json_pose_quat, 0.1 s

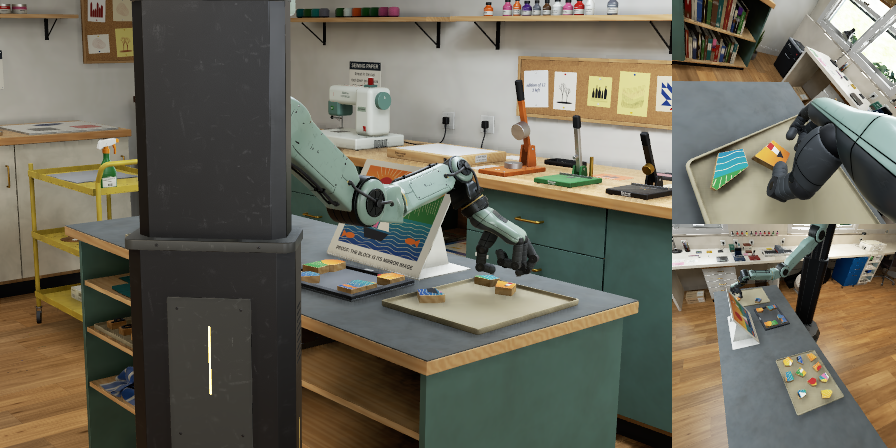R 609 -508 44, 0 0 -100, -23 -97 -1, 26, tips 22 25 128, 22 88 130, 8 52 90, -13 48 80. Base. Camera -1591 -321 599, 98 9 -20, 9 -100 0
{"arm": {"position": [0.609, -0.508, 0.044], "rotation": [0.002, -0.993, 0.115, -0.001], "gripper": 0.026, "thumb": [0.022, 0.025, 0.128], "index": [0.022, 0.088, 0.130], "middle": [0.008, 0.052, 0.090], "ring": [-0.013, 0.048, 0.080]}, "base": [0.000, 0.000, 0.000]}

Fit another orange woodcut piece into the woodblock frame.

{"arm": {"position": [0.608, -0.509, 0.038], "rotation": [-0.002, -0.992, 0.123, 0.001], "thumb": [0.022, 0.024, 0.128], "middle": [0.008, 0.052, 0.089]}}
